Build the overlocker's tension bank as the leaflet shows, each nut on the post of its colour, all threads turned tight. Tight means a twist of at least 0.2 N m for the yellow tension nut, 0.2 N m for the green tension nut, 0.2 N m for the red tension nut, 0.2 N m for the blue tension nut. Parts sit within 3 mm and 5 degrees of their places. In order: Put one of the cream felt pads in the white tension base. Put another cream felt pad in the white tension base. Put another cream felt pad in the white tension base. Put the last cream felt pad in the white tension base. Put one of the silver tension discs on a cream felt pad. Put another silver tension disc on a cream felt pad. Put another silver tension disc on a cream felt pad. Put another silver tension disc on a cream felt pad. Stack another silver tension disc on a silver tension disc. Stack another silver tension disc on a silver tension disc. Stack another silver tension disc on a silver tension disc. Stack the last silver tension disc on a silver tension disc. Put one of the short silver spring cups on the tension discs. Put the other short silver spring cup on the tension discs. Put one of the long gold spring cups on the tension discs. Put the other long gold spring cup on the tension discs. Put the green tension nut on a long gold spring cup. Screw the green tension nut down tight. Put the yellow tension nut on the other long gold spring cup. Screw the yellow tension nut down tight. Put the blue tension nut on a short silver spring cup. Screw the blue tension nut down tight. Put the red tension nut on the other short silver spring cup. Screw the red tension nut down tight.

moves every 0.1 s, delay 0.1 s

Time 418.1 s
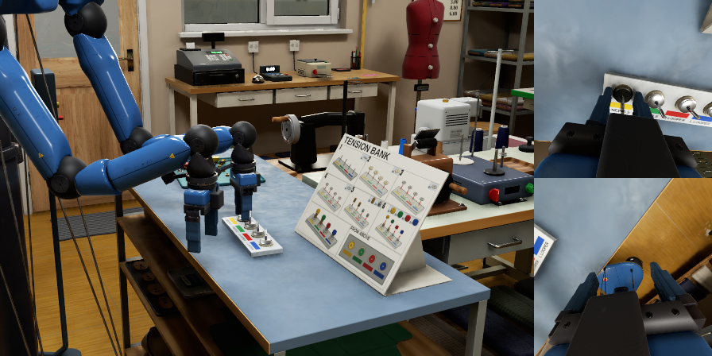C518 R466647583500600500474500403094e390612591 L485663670500600500536500407040e408616690

L500481501499500497500
L498474504499500497500
L496471510499500497490
L490478523500500496500
L484487537500500496500
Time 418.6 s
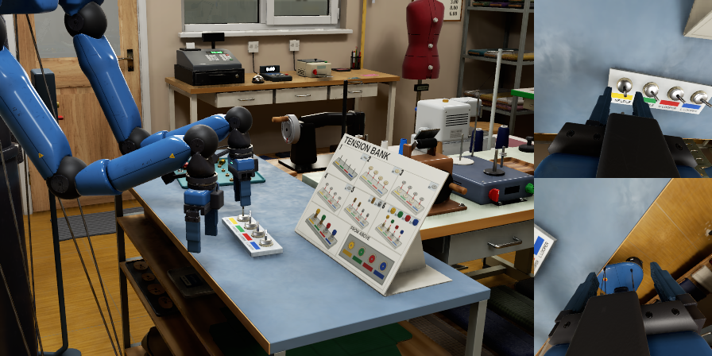C518 R466647583500600500474500403094e390612591 L484651672506600498536496407040e407617691

L478496547500500496500
L475501552501500497500
L474503554502500499500
L474504555503500500500
L474505556503500501500
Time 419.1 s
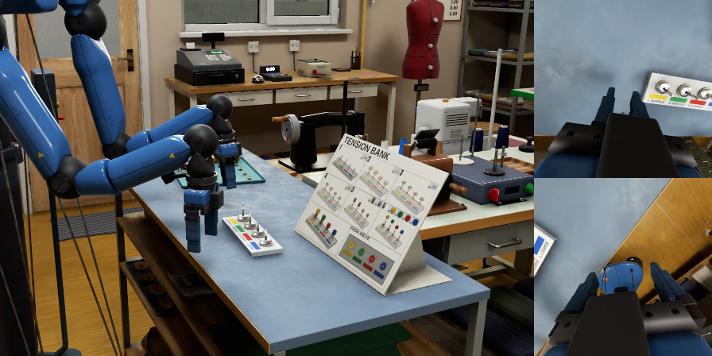C518 R466647583500600500474500403094e390612591 L472649697512599499535495407030e391621699

L474504555503500501500
L474504555503499501500
L474504556503499502500
L473504556
L473505555502500502500
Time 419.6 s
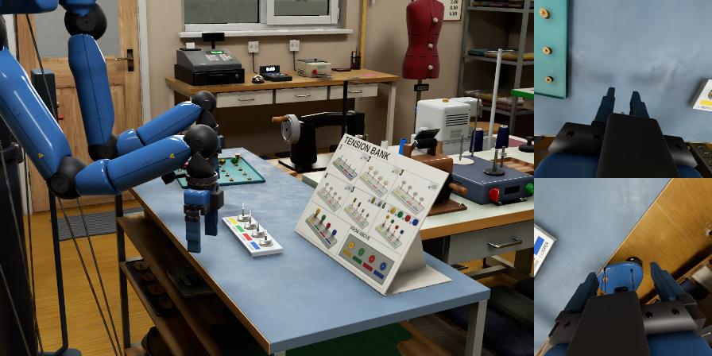C518 R466647583500600500474500403094e390612591 L457651727511599503536499407030e381623702

L473505556502500503500
L473504556501500504500
L473504556501500504500
L474504556501500503500
L473504555500500503500
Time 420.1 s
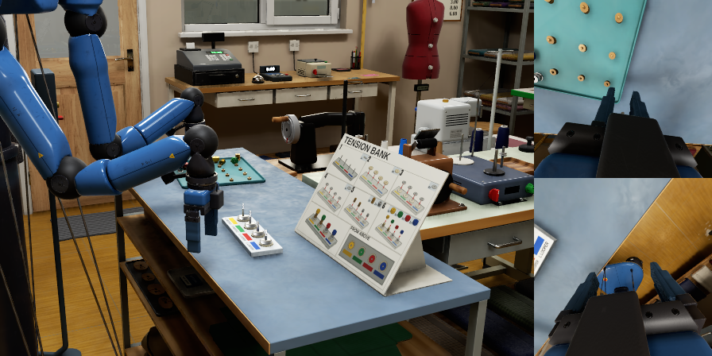C518 R466647583500600500474500403094e390612591 L442653757506600504536501407030e382622706

L473504555499500503500
L474504553498500503500
L476504550498500503500
L479504544
L483504536500500502500
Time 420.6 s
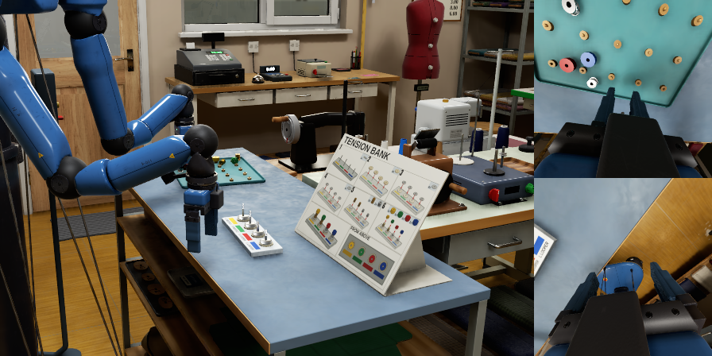C518 R466647583500600500474500403094e390612591 L428655786502600500536500407030e387620720

L488505525
L493505516
L497504507
L500503502
hold
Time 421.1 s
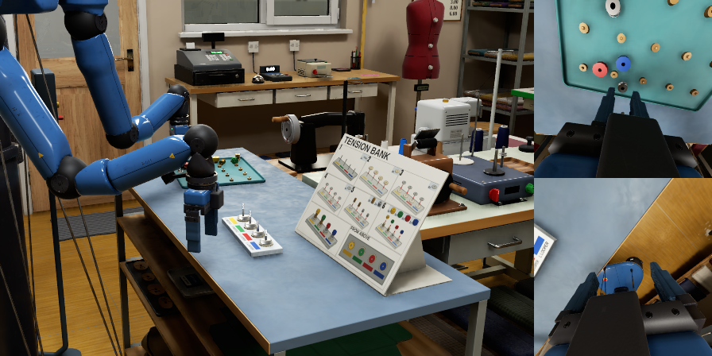C518 R466647583500600500474500403094e390612591 L422658798500600500535500407030e388617728

L500500500
hold
hold
L500502500
L500504500
L499509500
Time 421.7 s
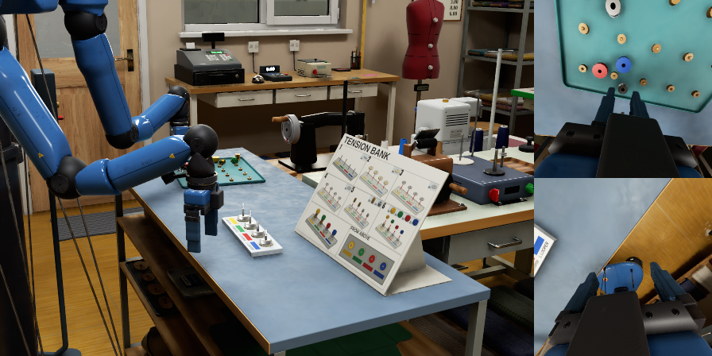C518 R466647583500600500474500403094e390612591 L422659798500600500536500407030e388617728

L499513500
L500514500
L500512500
L500507500
L500503500500500499483
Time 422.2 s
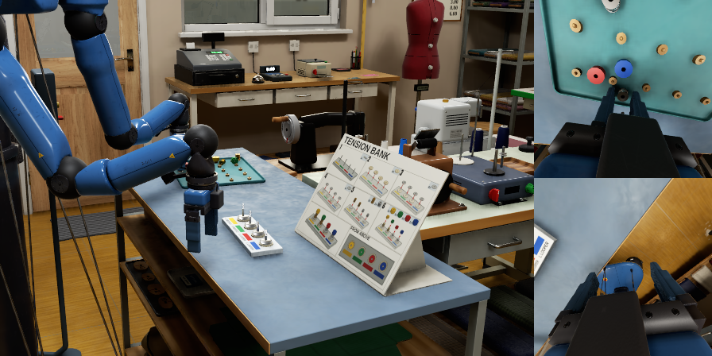C518 R466647583500600500474500403094e390612591 L422666798500600500535500407030e388618727

hold
hold
hold
hold
hold
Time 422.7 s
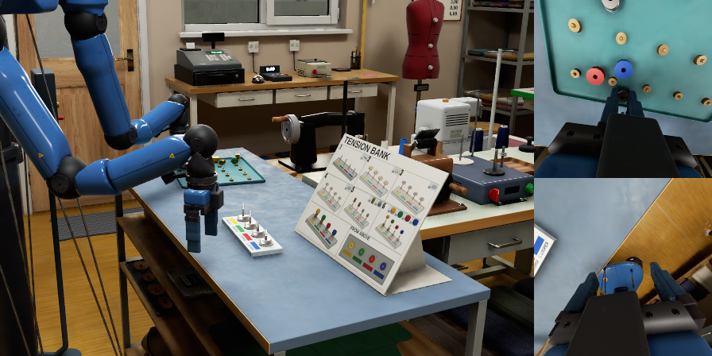C518 R466647583500600500474500403094e390612591 L422666798501600500535500407018e387618726

hold
L500498500
L500494500
L500487499
L501480496
L507477484501500500500
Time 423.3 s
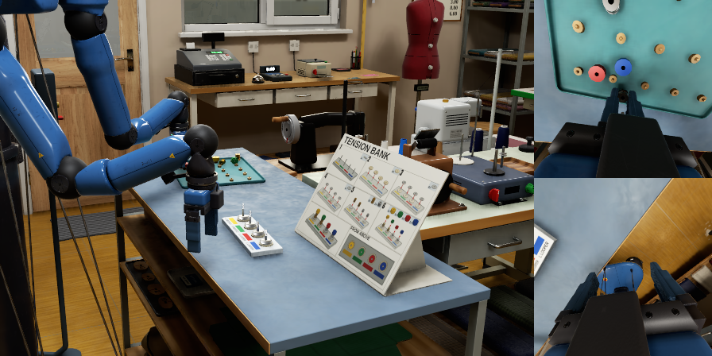C518 R466647583500600500474500403094e390612591 L422662798501600500536500407018e387618727

L514479470
L519486457502500499500
L523492449502500498500
L526496444502500497500
L527497442501500497500
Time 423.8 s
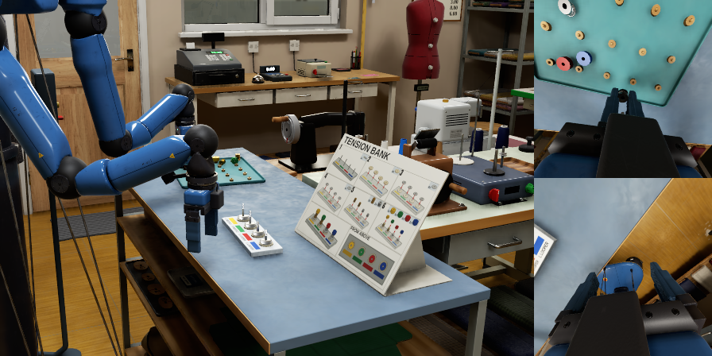C518 R466647583500600500474500403094e390612591 L432654777502600504536503407018e386621716

L527498442500500497500
L526498442499500497500
L526498442499500497500
L527498441499500497500
L527498441498500498500
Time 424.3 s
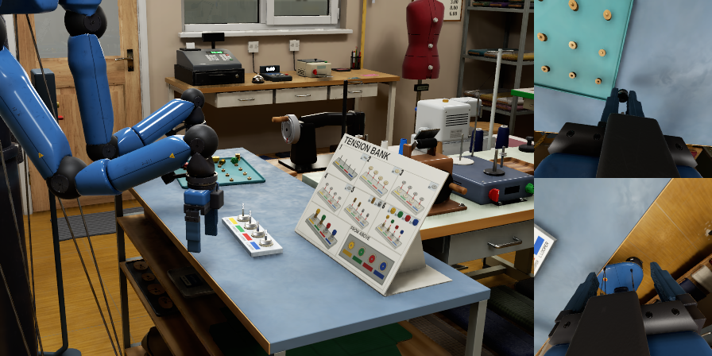C518 R466647583500600500474500403094e390612591 L447652745507600506536503407018e380623703

L527497441497500498500
L527497441497500498500
L527497441497500498500
L527497441497500498500
L527497441497501499500
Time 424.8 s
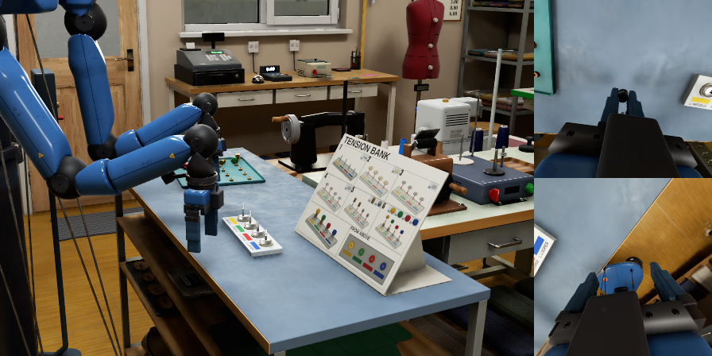C518 R466647583500600500474500403094e390612591 L462651713511599503536499407018e382623701

L527494441497501499500
L527492441497500499500
L526493441497500500500
L526495441498500502500
L526497441499500503500
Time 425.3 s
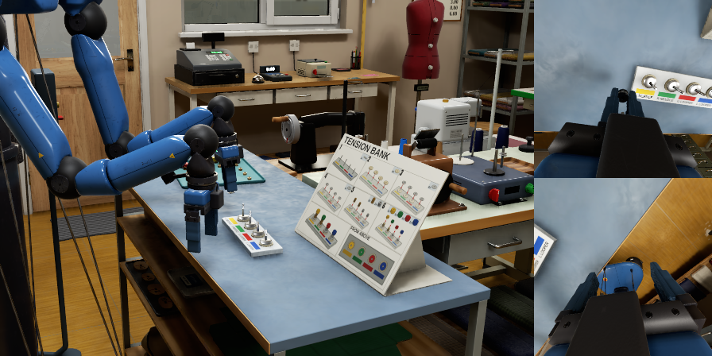C518 R466647583500600500474500403094e390612591 L476648681511599499536495407018e395621696

L526498441499500504500
L526499441499500504500
L526500442500500504500
L525500443501500504500
L524500444501500503500
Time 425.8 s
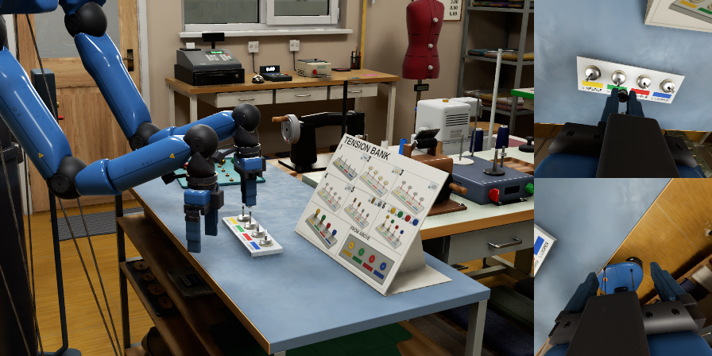C518 R466647583500600500474500403094e390612591 L491647650503600499536498407018e416611682

L522502450
L519504458500500501500
L513507471
L508509483
L504508493499500499500
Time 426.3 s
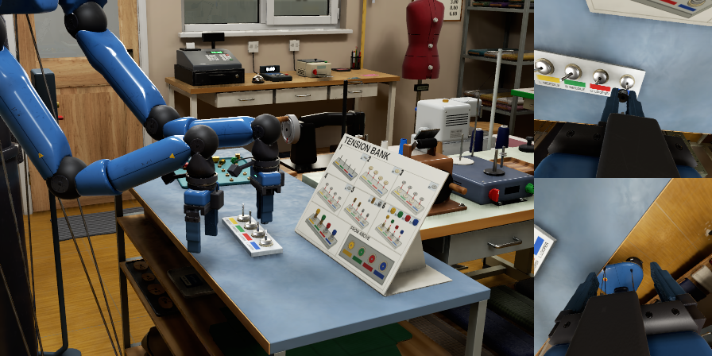C518 R466647582500600500474500403094e390612591 L500650628499600501536501407018e431596667

L502504498
hold
L500500500
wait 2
L500502501
L499503501
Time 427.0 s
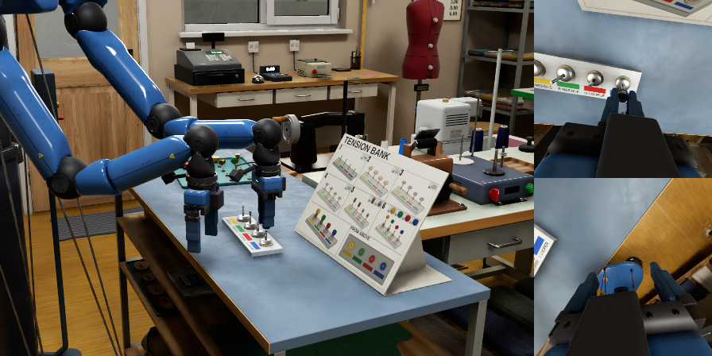C518 R466647583500600500474500403094e390612591 L501652626500600500536500407018e432595666

L499503501
L500503500
L500507500
L500510500
L500512500
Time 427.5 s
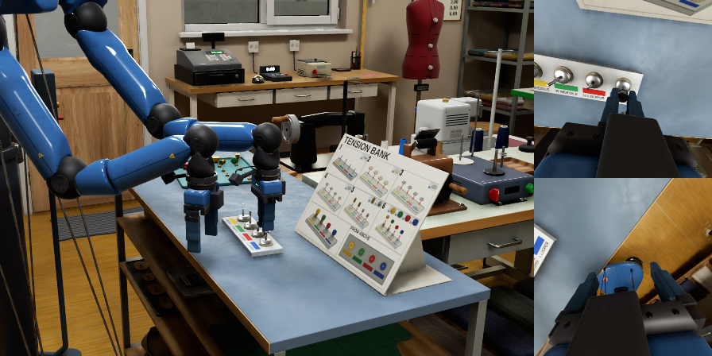C518 R466647583500600500474500403094e390612591 L501655627500600500536500407018e432595666

L500512500
L500509500
L500505500500500500511
hold
hold
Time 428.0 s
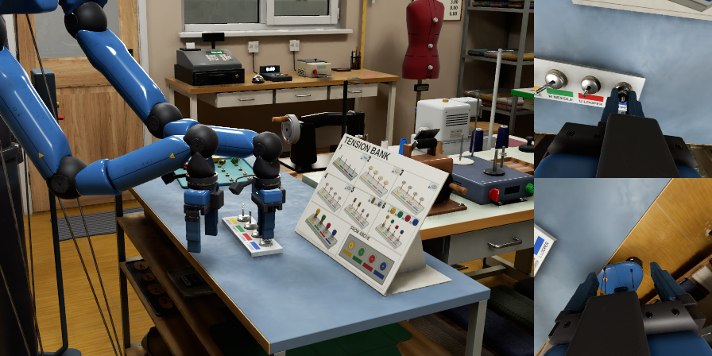C518 R466647583500600500474500403094e390612591 L501660627500600500536500407018e432594666

hold
hold
L499498500
L499494500
L500487501
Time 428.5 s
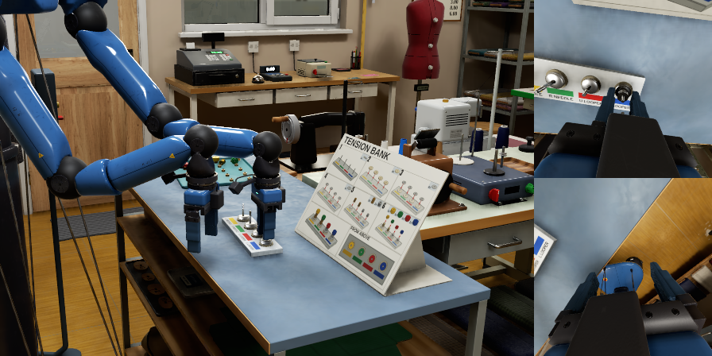C518 R466647583500600500474500403094e390612591 L501659627500600500536500407029e432594666

L499480504
L496476514
L492478527
L488486542
L485495553
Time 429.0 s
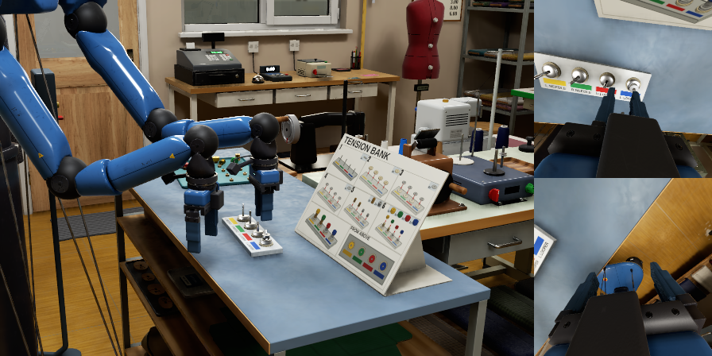C518 R466647582500600500474500403094e390612591 L499649635501600500536500407029e429599670

L484501558500500500500
L483503560
L483503561500500499500
L483502561
L483502561500500498500
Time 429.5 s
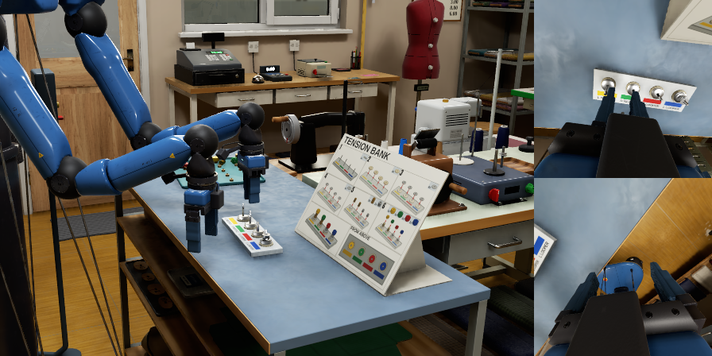C518 R466647583500600500474500403094e390612591 L490649667502600499536498407029e416612687

L484502562501500497500
L484503562501500497500
L484505561
L483506561502500500500
L483505562
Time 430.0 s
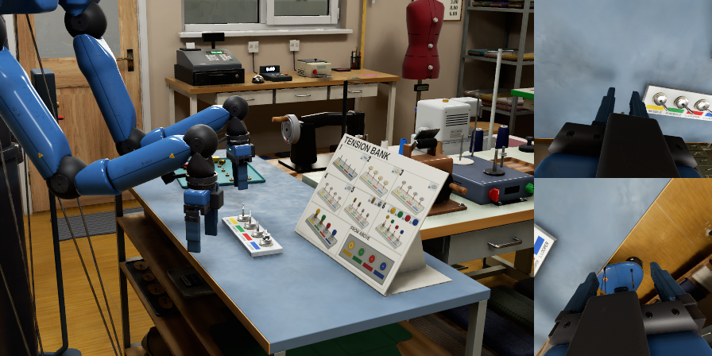C518 R466647583500600500474500403094e390612591 L481650700506600499536497407029e403619699

L483504562502500500500
L483503562
L483503561501500501500
L482503561501500503500
L482503562501500503500
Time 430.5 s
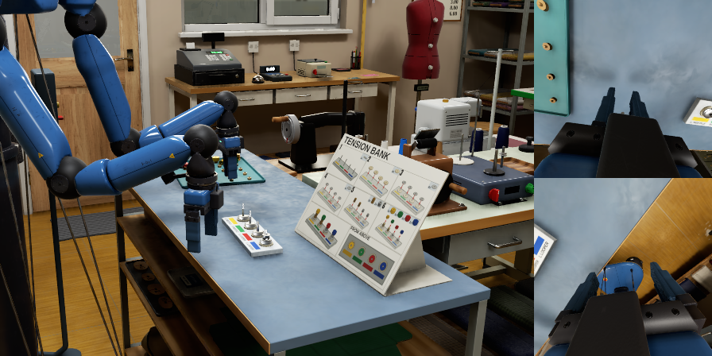C518 R466647583500600500474500403094e390612591 L471652733506600500536498407029e397620707

L483503562501500503500
L483503562500499503500
L483504561
L483503561500500501500
L483503562
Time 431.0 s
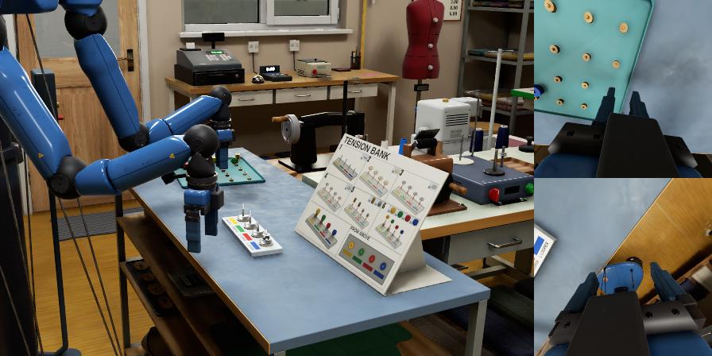C518 R466647583500600500474500403094e390612591 L461654767501600500536499407029e399618718

L483503562501500501500
L483502561
L484502560
L484503558
L486503550
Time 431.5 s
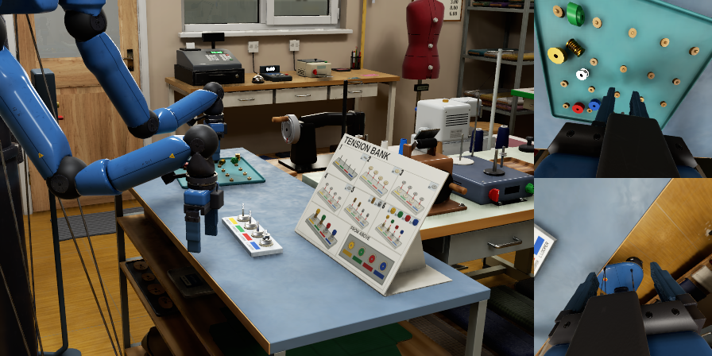C518 R466647583500600500474500403094e390612591 L452655799500600499536499407029e403611735

L488503542
L492504530
L495505519
L498504509
L499503503
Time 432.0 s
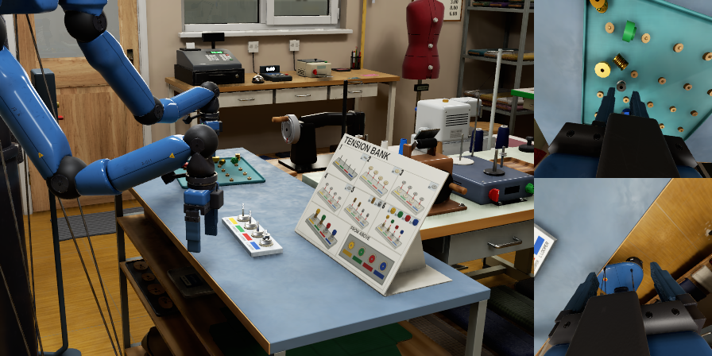C518 R466647583500600500474500403094e390612591 L447658817500600500536500407029e405603748

hold
hold
hold
L500502500
L500504500
L501509501
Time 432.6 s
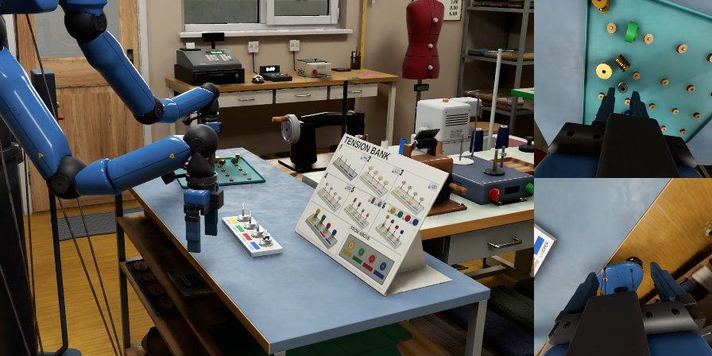C518 R466647583500600500474500403094e390612591 L447659817500600500536500407029e405602749

L501513501
L500513501
L500511501
L500507500
L500504500500500500483
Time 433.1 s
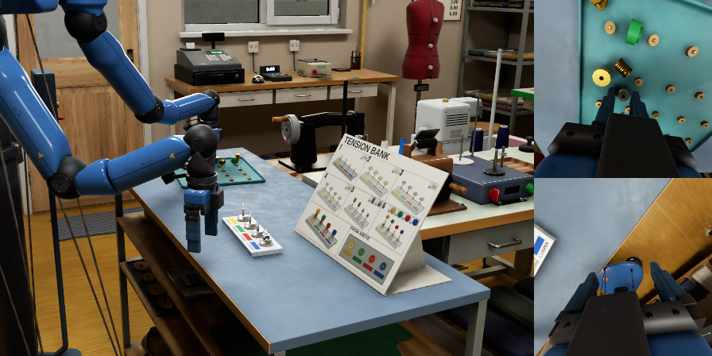C518 R466647583500600500474500403094e390612591 L447665817500600500536500407029e405602749

hold
hold
hold
hold
L500497500
L500494499
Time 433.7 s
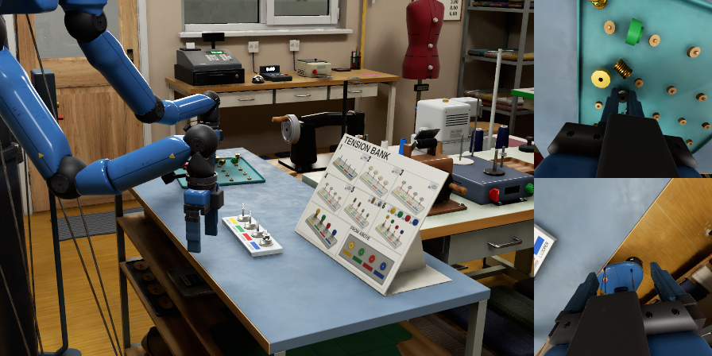C518 R466647583500600500474500403094e390612591 L447666817500600500536500407018e405602749

L500488499
L500482496
L504477485
L508478471
L511485457
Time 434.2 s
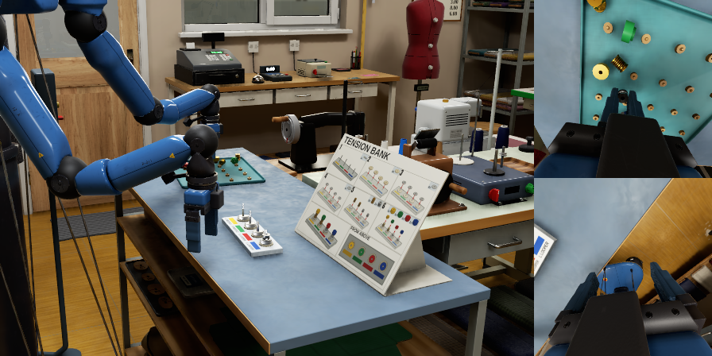C518 R466647583500600500474500403094e390612591 L448658815500600500536500407018e405604747

L513492447
L515496442
L516497440
L516498439
L516498439500500499500
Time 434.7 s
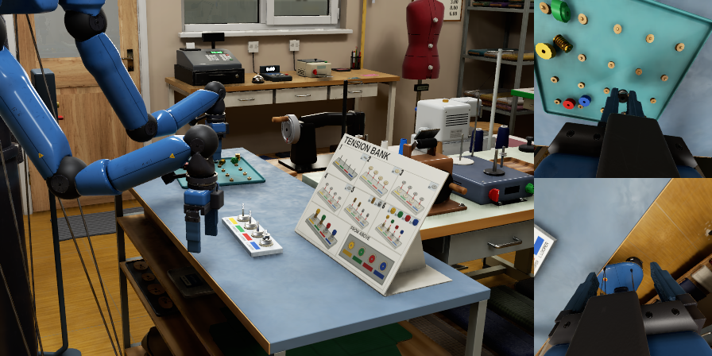C518 R466647583500600500474500403094e390612591 L456653786500600501536501407018e402613729

L516498440500500498500
L517497440501500497500
L517497439501500497500
L517498439500500497500
L517498439499500497500
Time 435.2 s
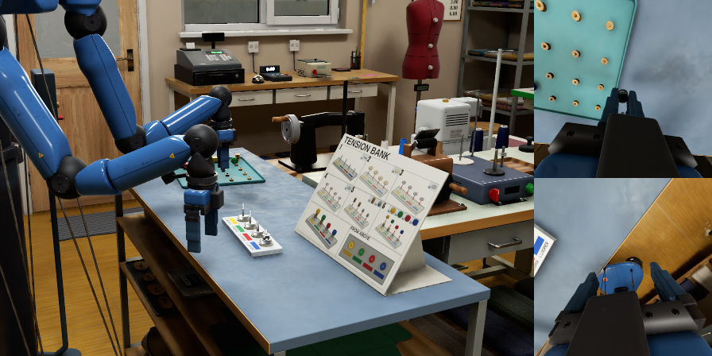C518 R466647583500600500474500403094e390612591 L465652754504600503536502407018e398619713

L516497439
L516497439498500499500
L517498439498500498500
L517497439
L517496439498500499500
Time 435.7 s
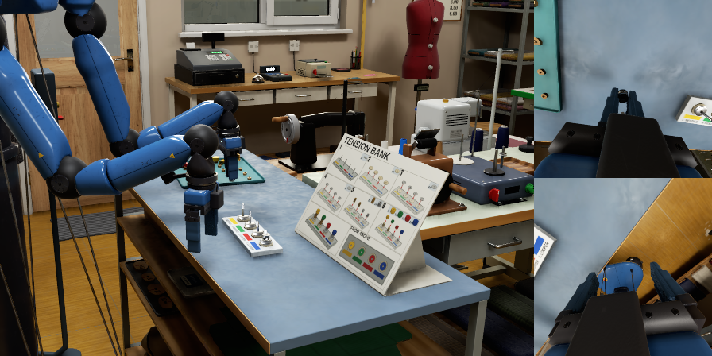C518 R466647583500600500474500403094e390612591 L474650720507600502536499407018e397620704

L516495439
L516494439498500499500
L517494439498500500500
L516495439498500501500
L516497438498500503500
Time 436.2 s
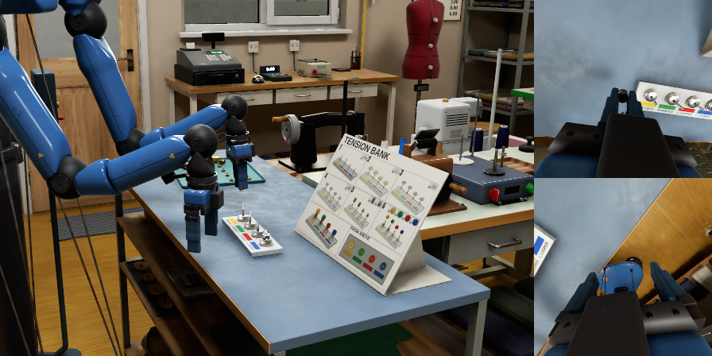C518 R466647583500600500474500403094e390612591 L483648687508600500536497407018e404618696

L516499439499500504500
L515500440500501504500
L514501443500501503500
L513503449500500502500
L511505458
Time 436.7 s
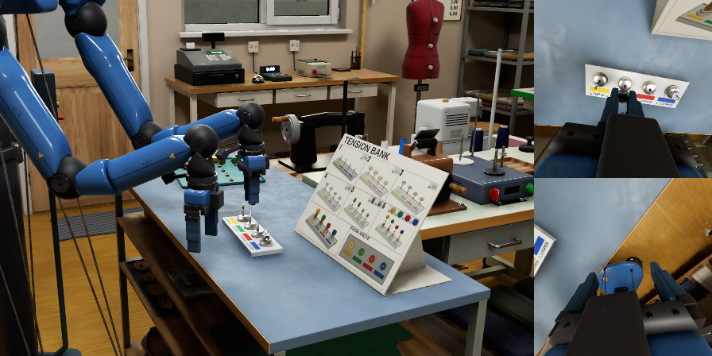C518 R466647583500600500474500403094e390612591 L492647655502600500535499407018e419610683

L507507471500500501500
L504509483
L502507492
L501504498
hold
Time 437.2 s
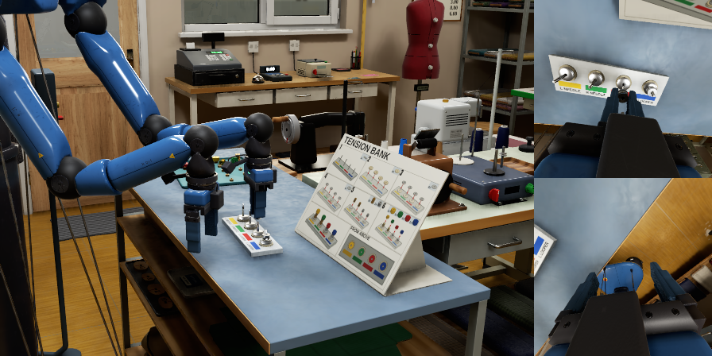C518 R466647583500600500474500403094e390612591 L496651641500600500536500407018e424604675

hold
L500500500
hold
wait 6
L499501500
L499503499
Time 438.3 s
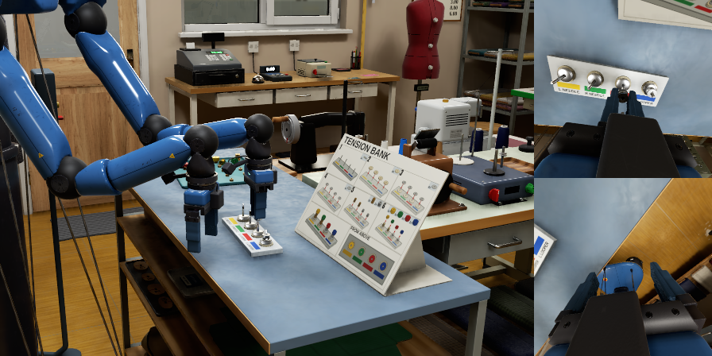C518 R466647583500600500474500403094e390612591 L496652641500600500536500407018e424604675

L499504499
L500504500
L500504501
L500504501
hold
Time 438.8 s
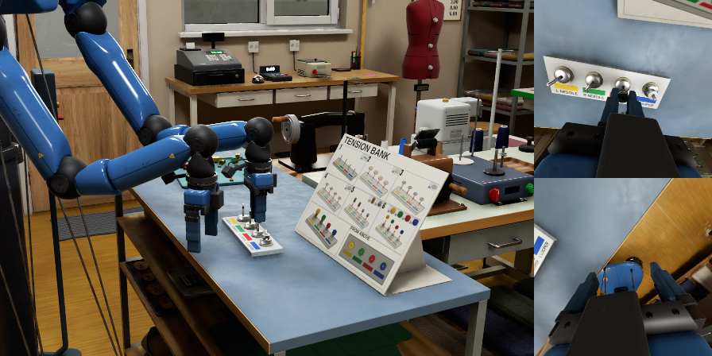C518 R466647583500600500474500403094e390612591 L496654641500600500536500407018e424605675

hold
hold
L499502500
L499505500
L500509500
L500511500
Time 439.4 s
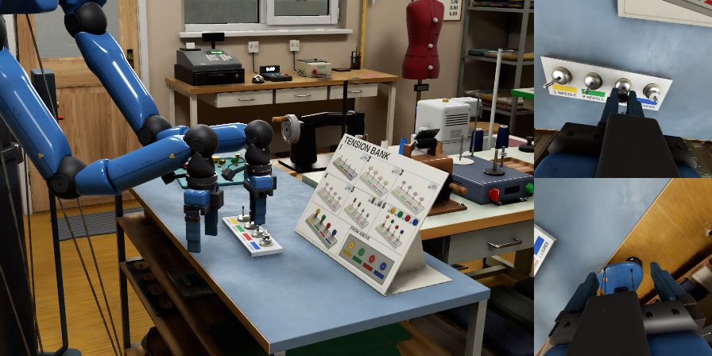C518 R466647583500600500474500403094e390612591 L496656641500600500536500407018e424605676

L500509500
L500506500500500500511
hold
L499500500
hold
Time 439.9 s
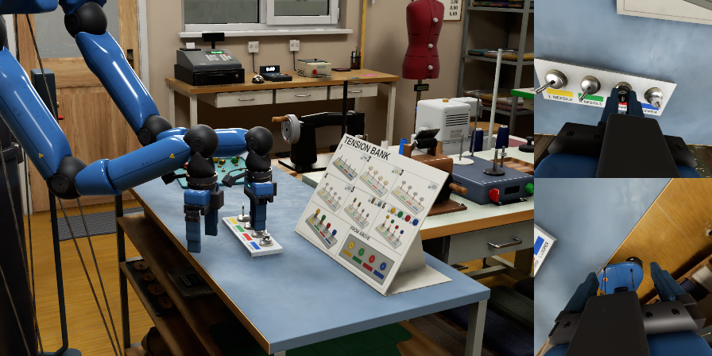C518 R466647583500600500474500403094e390612591 L496660641500600500536500407018e424605676

hold
L500500500
hold
L500497500
L500494500
L500487501
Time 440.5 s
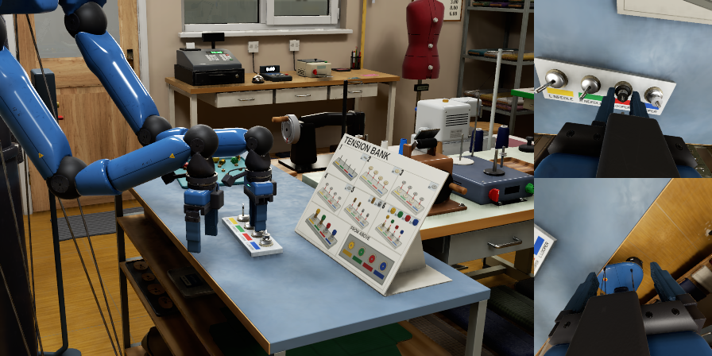C518 R466647583500600500474500403094e390612591 L496659641500600500536500407029e424605676

L499479504
L498474515
L497475529
L497483544500500499500
L496491555499499498500
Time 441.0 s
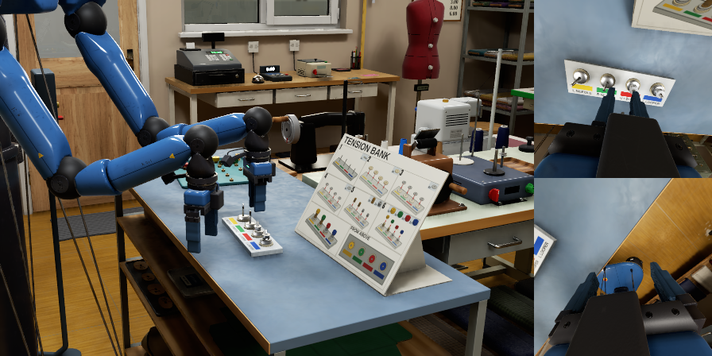C518 R466647582500600500474500403094e390612591 L495648650501600500536500407029e423606679

L495496561499499498500
L495497563500499497500
L496498564501499496500
L496498563501499496500
L495498564501499497500
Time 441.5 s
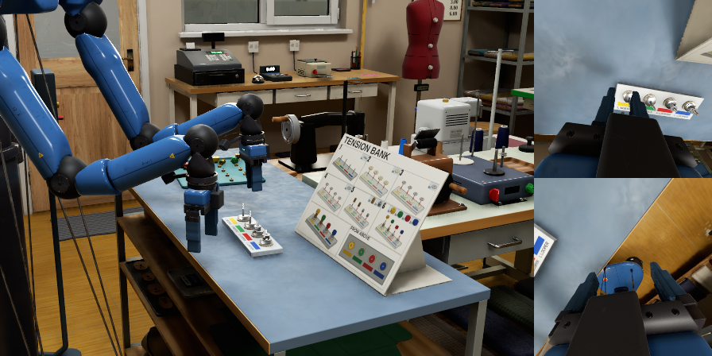C518 R466647583500600500474500403094e390612591 L492646684507600499537496407029e414614693

L495498564502499498500
L495498564502498498500
L495498564502498499500
L495497564502499500500
L495497564502499501500
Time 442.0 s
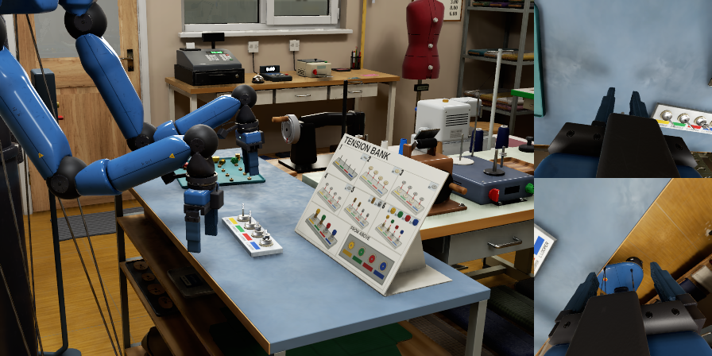C518 R466647583500600500474500403094e390612591 L489644719510599501539497408029e409616704

L495497564502498502500
L494498563501498503500
L494497564501499503500
L494497564500499503500
L494497563499499503500
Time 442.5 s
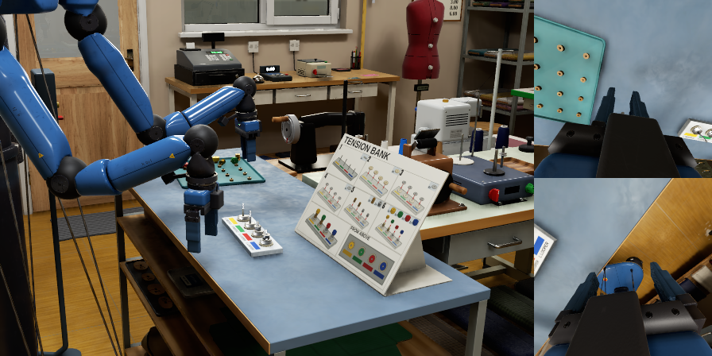C518 R466647583500600500474500403094e390612591 L485643754506600502542500409029e414612717

L494497563499499504500
L494497563500499503500
L494497563500499502500
L494497561500499501500
L495497559
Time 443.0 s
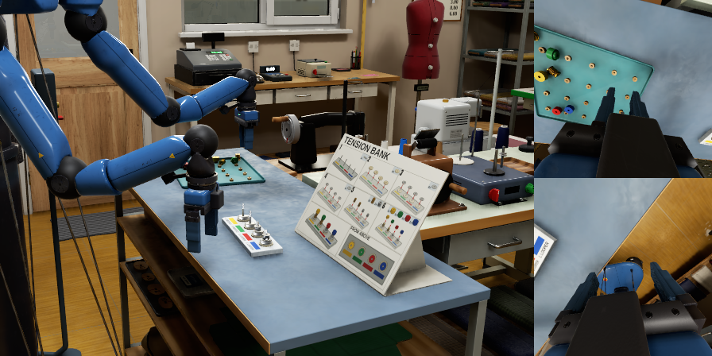C518 R466647583500600500474500403094e390612591 L481642788500600500543500410029e420601736

L496498552
L497500543
L498502531
L499502520
L500502509
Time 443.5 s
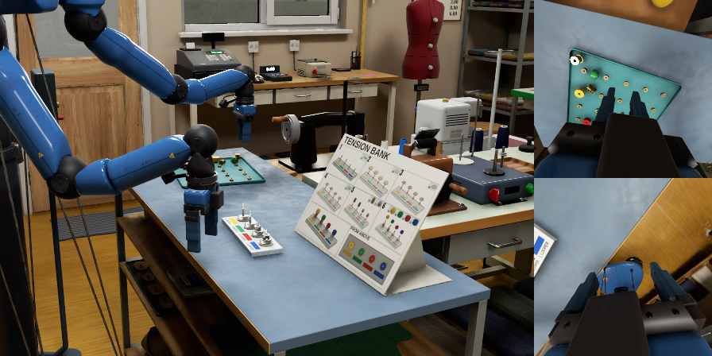C518 R466647583500600500474500403094e390612591 L479642812500600500544500410029e424587753

L501502502
L501502500
hold
hold
hold
B497503499
